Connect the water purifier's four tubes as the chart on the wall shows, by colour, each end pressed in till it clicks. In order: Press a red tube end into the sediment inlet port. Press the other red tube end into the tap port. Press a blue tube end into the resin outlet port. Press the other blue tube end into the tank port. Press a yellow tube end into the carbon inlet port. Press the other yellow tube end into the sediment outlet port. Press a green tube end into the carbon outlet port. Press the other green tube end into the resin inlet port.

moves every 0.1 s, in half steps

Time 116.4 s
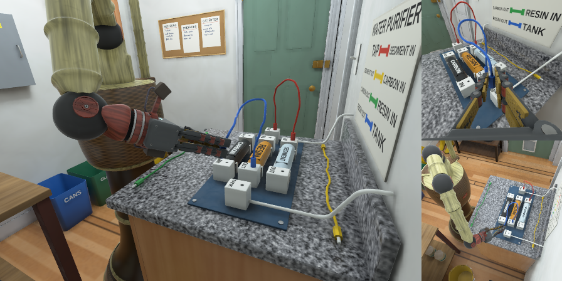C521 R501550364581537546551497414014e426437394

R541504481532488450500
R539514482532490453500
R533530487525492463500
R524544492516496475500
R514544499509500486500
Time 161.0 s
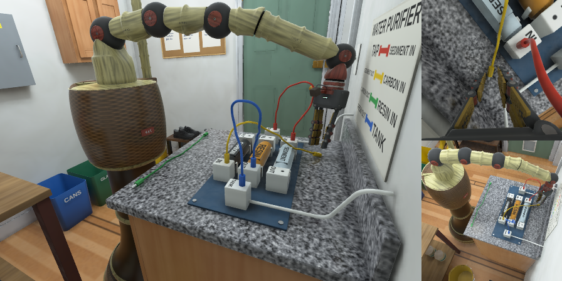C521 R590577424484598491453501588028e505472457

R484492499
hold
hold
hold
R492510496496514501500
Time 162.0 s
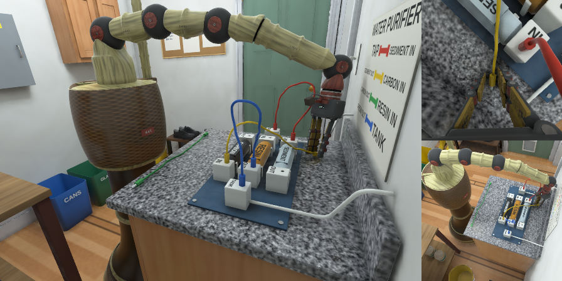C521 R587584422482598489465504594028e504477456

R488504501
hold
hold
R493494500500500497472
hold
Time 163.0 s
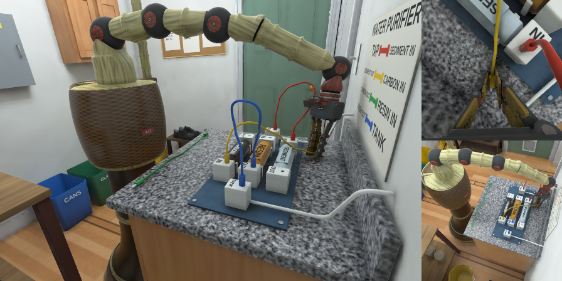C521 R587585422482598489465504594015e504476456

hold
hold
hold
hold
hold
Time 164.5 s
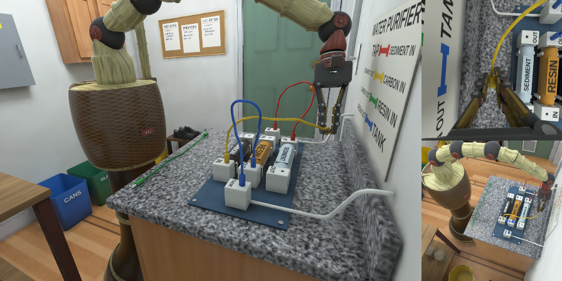C521 R578553393491593465404502528014e496442449

R440470448449450516500
R435478454444460513500
R432486461440474511500
R429492466439484509500
R428502472439494506500
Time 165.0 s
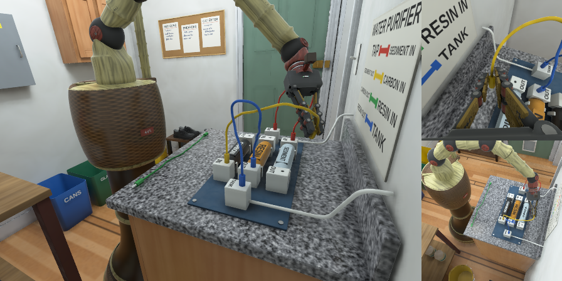C521 R562549381497564424400497501014e490431456

R427508477440498503500
R427518483440498501500
R429524486443498501500
R440534493456498501500
R453540498470500500500
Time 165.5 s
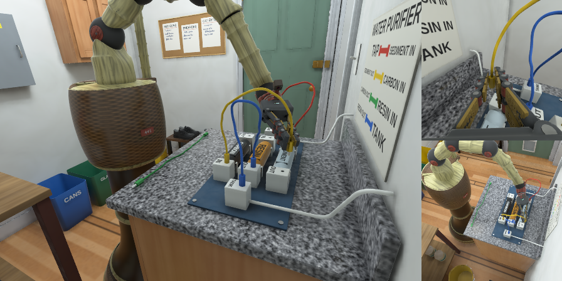C521 R546556377498525403400495500014e492447459

R470540500483500498500
R481534502
R491518502
hold
hold
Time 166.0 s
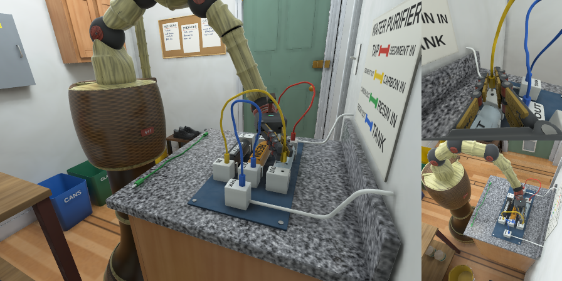C521 R543562378498520402400496501014e494456459

hold
hold
hold
R499498498
R500498500
hold
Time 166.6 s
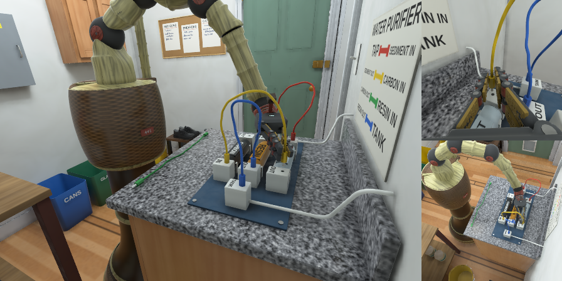C521 R543562377498521402400496501014e494456459

hold
hold
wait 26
R493502498499500498500
R490506497496500498500
R492508499496500498500
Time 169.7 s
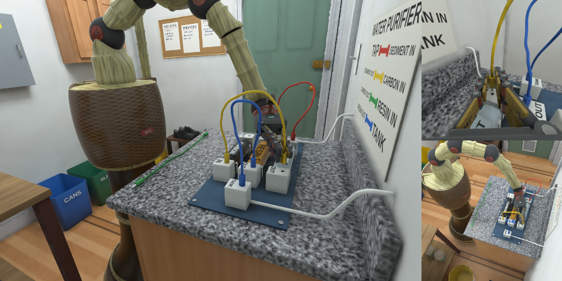C521 R543563377498520402400497501014e494457459

R497506500
hold
hold
R496496501
hold
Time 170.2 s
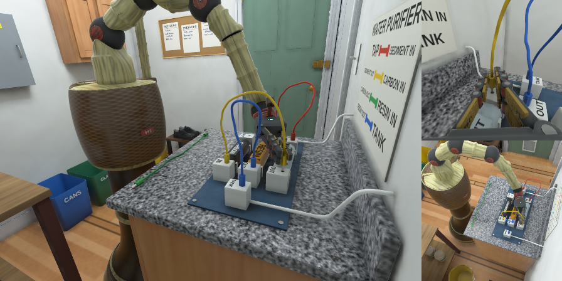C521 R543564377498519402400497501014e494459459

hold
hold
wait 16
R497498500
R497502500
R497504500
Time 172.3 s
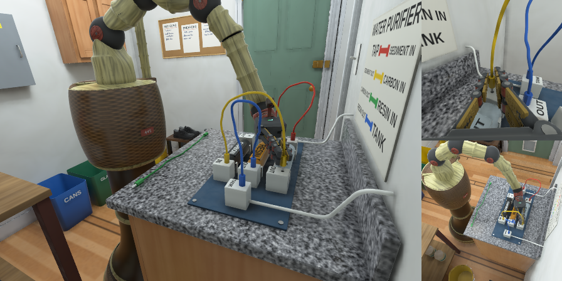C521 R543565377498519402400497501014e494459459

R496506501
R496508501
R496508501
R497504500
hold
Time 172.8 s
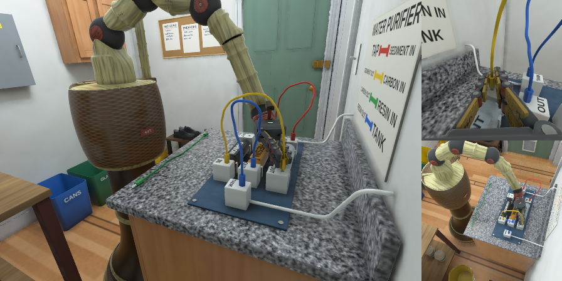C521 R543567377498518402400497501014e495462459

hold
R497506500
R497512500
R497516500
R497516500502498499500
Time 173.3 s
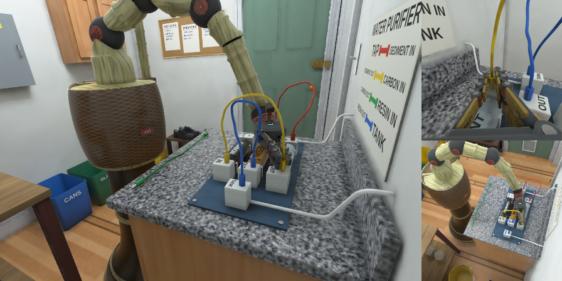C521 R543568377498518402400497501014e495464459

R496518498
R496518498
hold
hold
R497502500
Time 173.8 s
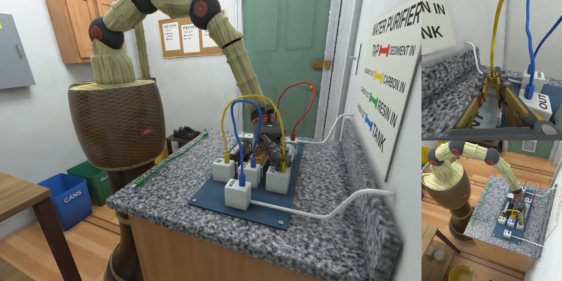C521 R543569377499518402400497501014e495465459

R497494500
R497492500
hold
hold
R496494501499500498510
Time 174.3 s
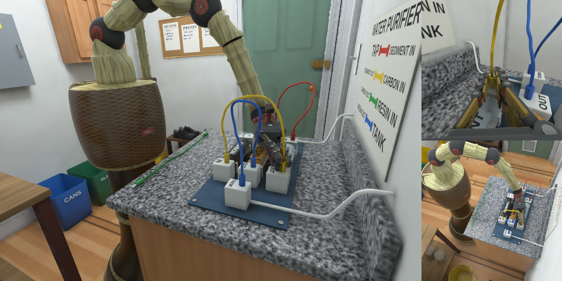C521 R543569377499519402400497501014e495463459

R497496500500500500514
hold
hold
hold
hold
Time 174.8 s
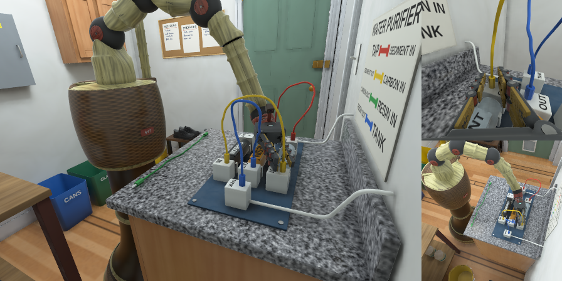C521 R543569377499519402400497501028e495463459

hold
R496496501
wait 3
R499498521
R497496545
R492486569502500499500
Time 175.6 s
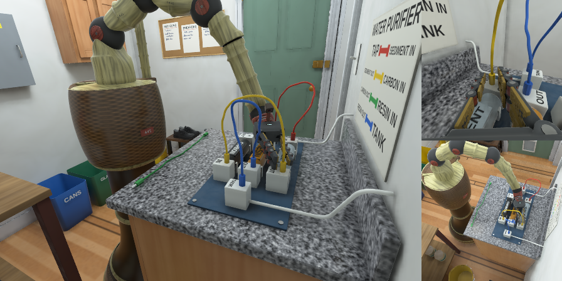C521 R543569382499519402400497500028e495463462

R485476582504500499500
R474470595514502499500
R463472606524502499500
R455472610532502499500
R450476609537502499500
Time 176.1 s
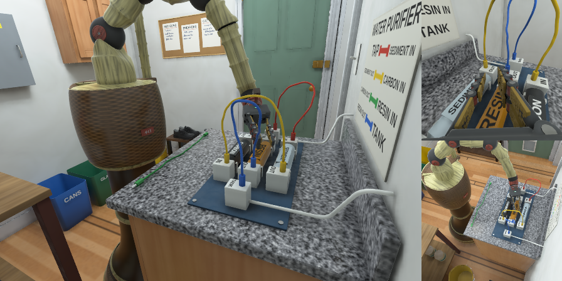C521 R536564407500533406400498500028e492445476

R447480606542504498500
R446482604544506499500
R443484604547508499500
R442486605552510498500
R440488606553514497500
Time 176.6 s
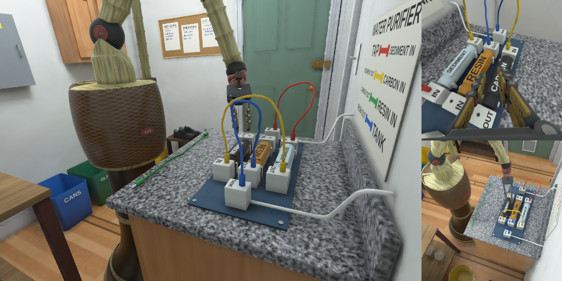C521 R522560434497567425400499503028e479418486

R439490605553516497500
R438494603555518496500
R438498603555520493500
R437500601554522492500
R437504601553522490500
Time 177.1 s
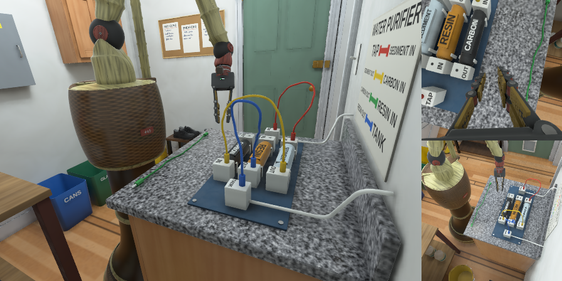C521 R506560461493593463402500518028e466400486

R437510596550522490500
R441514591547522489500
R453516571537518489500
R466516548526514491500
R474516538520510493500
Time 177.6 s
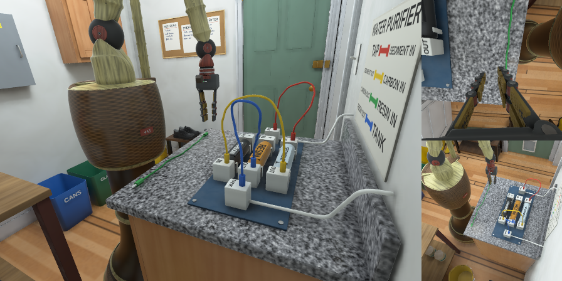C521 R493564482499600497406500534028e462394484

R474516535518510494500
R473516533516508495500
R474524535514508495500
R474538538511508494500
R477546533509506496500
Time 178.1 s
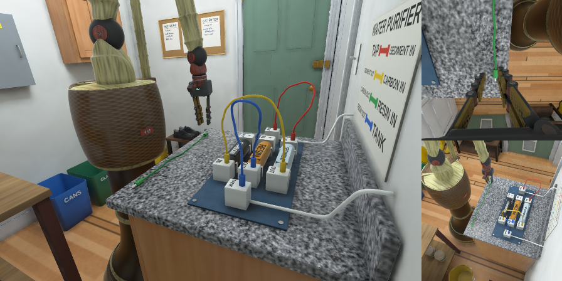C521 R487569490503600508408500540028e456401485

R486540518
R496526505
hold
hold
hold
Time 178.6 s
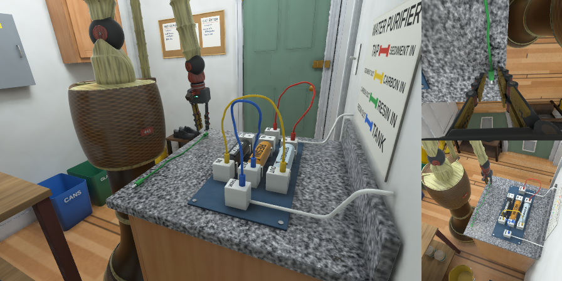C521 R485577493505599511409500542028e453408486

hold
R496498501
R497500500
R500512503500502500500
R502524506500504500500
